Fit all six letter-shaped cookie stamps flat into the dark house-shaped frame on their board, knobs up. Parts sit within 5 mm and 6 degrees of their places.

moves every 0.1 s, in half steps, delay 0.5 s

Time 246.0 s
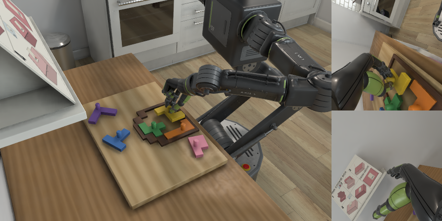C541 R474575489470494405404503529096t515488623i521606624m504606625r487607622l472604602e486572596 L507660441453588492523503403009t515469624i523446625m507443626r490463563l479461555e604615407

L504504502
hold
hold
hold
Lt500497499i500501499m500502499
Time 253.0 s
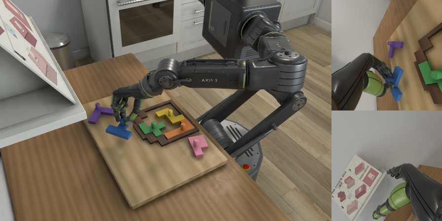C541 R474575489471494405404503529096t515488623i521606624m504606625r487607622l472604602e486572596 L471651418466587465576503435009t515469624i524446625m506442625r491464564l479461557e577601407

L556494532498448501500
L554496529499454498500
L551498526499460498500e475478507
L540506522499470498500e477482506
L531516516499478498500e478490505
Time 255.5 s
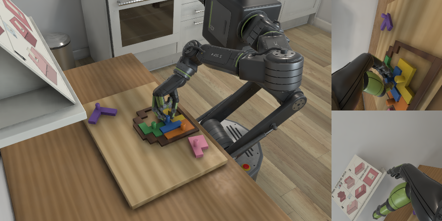C541 R474575489470494405404503529096t515488623i521606624m504606625r487607622l472604602e486572595 L503663433509587451598501519009t515469624i524446625m506442625r491464564l479461557e575601407

hold
Lt500498500i500501500m500501500
Lt500501500i500501500m500501500
L501496502t500502500i500498500m500498500
Lt500504500i500495500m500496500
Lt500510500i500483500m500488500r500499501l500500501
Lt500508500i500485500r500498500l500500502
Lt500503500
Li500497500r500498500l500500502
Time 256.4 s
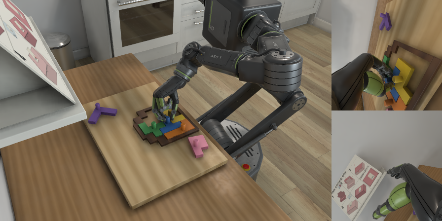C541 R474575489470494405404503529096t515488623i521606624m504606625r487607622l472604602e486572595 L503664433508587451598501518010t515470624i524446625m506442625r491464564l479461557e574601407

hold
Lr500498500
Lr499499501
Lr499499501
L501486504
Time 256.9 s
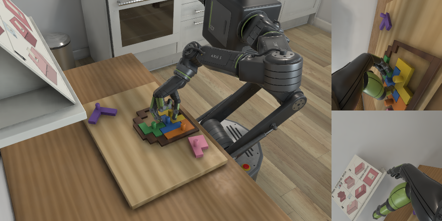C541 R474575489470494405404503529096t515488623i521606624m504606625r487607622l472604602e486572595 L503664433508587451598501519032t515477624i524430625m506430625r491462564l479461559e575601407

L501466502r500499501
L505454496500494500500e512480503
L510454490501484502500e511478504
L517462479500474503500
L527476466498466501500
L532488457498460501500
L537494453500456503500
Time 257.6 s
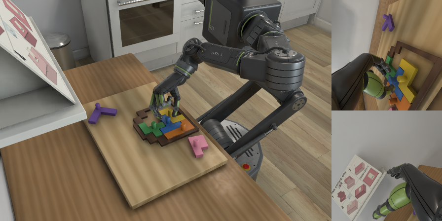C541 R474575489470494405404503529096t515488623i521606624m504606625r487607622l472604602e486572595 L503659433509587451598501519031t515476624i524430625m506430625r490461566l479461560e575600407

L540496450500452503500
L540496450500452503500
L538496452498454501500e516502498
L535498454498460501500
L530504461498466501500
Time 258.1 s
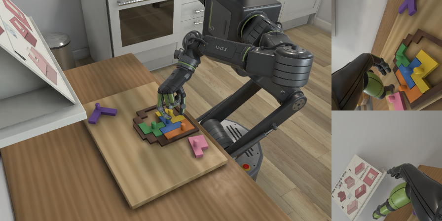C541 R474575489470494405404503529096t515488623i521606624m504606625r487607622l472604602e486572595 L510653424521588456588503547031t515476624i524430625m506430625r490460566l479461560e579598407

L528514468500472500500
L518514478500482500500
L508506491
hold
hold
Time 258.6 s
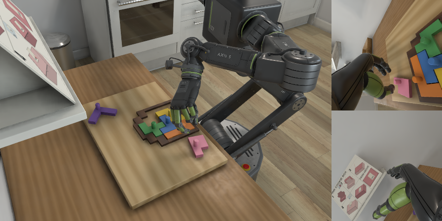C541 R474575489470494405404503529096t515488623i521606624m504606625r487607622l472604602e486572596 L521653410535589469561504579031t515476624i524430625m506430625r490460566l479461560e584601406

hold
L501516504499500498500t500495500i500505500m500505500
L501534504
L501536504499500498500t500495500i500505500m500505500
L501528504t500496500i500505500m500505500
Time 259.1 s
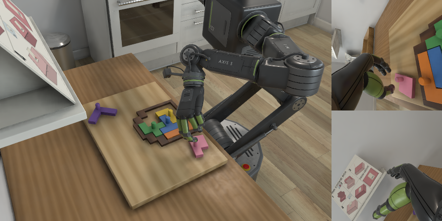C541 R474575489470494405404503529096t515488623i521606624m504606625r487607622l472604602e486572596 L525655406538589473551504586031t515476624i524430625m506430625r490460566l479461560e587603406

L502514503t500496500i500505500m500505500
L502504503t500496500i500505500m500505500
L501498502t500496500i500505500m500505500
Lt500496500i500505500m500505500
Lt500501500i500506500m500501500
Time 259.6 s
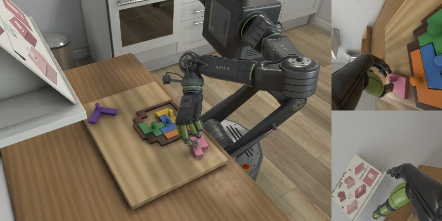C541 R474575489470494405404503529096t515488623i521606624m504606625r487607622l472604602e486572596 L525662407539588473551504586021t515471624i524435625m506435625r490460566l479461560e585604406

Li500506500
Lt500497499i499501499m500502499
Lt501490498i499501499m500505498r500499499l500500499
Lt501488497i499501499r500500497l500500497
Lt501490497
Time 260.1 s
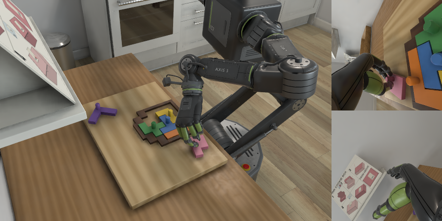C541 R474575489470494405404503529096t515488623i521606624m504606625r487607622l472604602e486572596 L525664407539588473551504586010t515467625i524443626m506441626r490460566l479461560e584605406

Lt500492498i499503499m500505498r500502499l501500498
Lr500502499
hold
Lr500502499
hold
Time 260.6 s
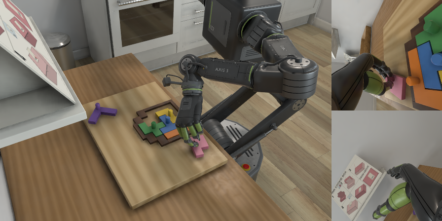C541 R474575489470494405404503529096t515488623i521606624m504606625r487607622l472604602e486572596 L525664407539588473551504586008t515466624i524444626m506441626r490460564l479461558e584605406

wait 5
L500476503
L500458503500502500500e507488502
L501458504500510500500e517488502
L501466504500520500500
L499470508500528500500
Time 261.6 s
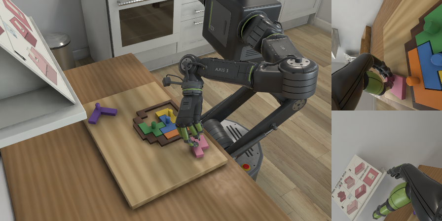C541 R474575489470494405404503529096t515488623i521606624m504606625r487607622l472604602e486572596 L525664407539588473551504586008t515466625i524444626m506441626r490463563l479461556e584605406

L496472511500534500500
L489476519500542500500
L486480524500548500500
L481486528501554502500
L480494529503558500500
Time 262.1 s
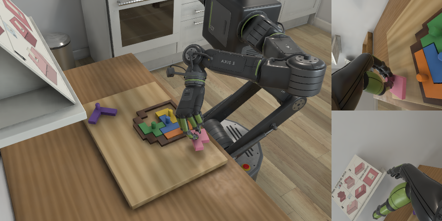C541 R474575489470494405404503529096t515488623i521606624m504606625r487607622l472604602e486572596 L524655407536588469560504580008t515467625i524444626m506442626r490463563l479461556e588603406

L481498528502560499500
L483500527500562500500
L483500527501562502500
L483498527503562500500
L482498525503562500500
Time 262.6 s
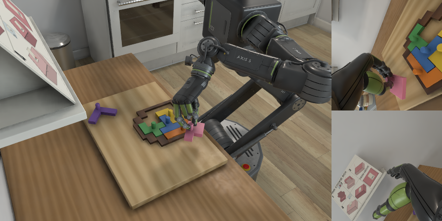C541 R474575489471494405404503529096t515488623i521606624m504606625r487607622l472604602e486572596 L520650412518588456589504545008t515467625i524444626m506442626r490463563l479461556e598608406

L482498522503562500500
L483500521503562500500
L483500521503562500500
L483500521502562499500
L481498521500562500500
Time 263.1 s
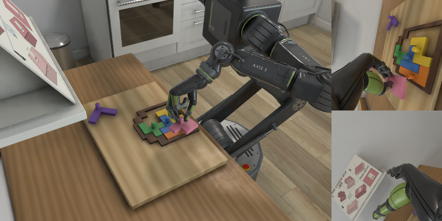C541 R474575489471494405404503529096t515488623i521606624m504606625r487607622l472604602e486572596 L514650419491588453599503488008t515467625i524444626m506442626r490463563l479461556e609617408

L481498521500562500500
L481500521502562499500
L479498522502562499500
L479498522500562500500e447464491
L476498522500560500500e440462492
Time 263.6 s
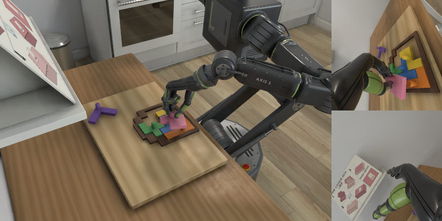C541 R474575489470494405404503529096t515488623i521606624m504606625r487607622l472604602e486572596 L508650425467589467575503434008t515467625i524444626m506442626r490463563l479461556e613619409

L476498522500558500500e429464495
L477500523500552500500e432472498
L479498522500546500500e434478501
L481498521500540500500e441482503
L482500519500534500500
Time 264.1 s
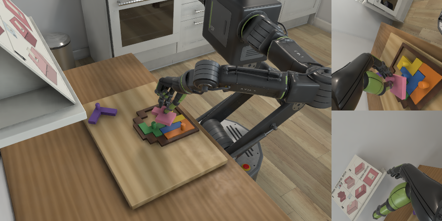C541 R474575489470494405404503529096t515488623i521606624m504606625r487607622l472604602e486572596 L501650431455589491526503404008t515467625i524444626m506442626r490463563l479461556e602612406

L487506516500526500500
L492510512500518500500
L495506507
L500498503500502500500
hold
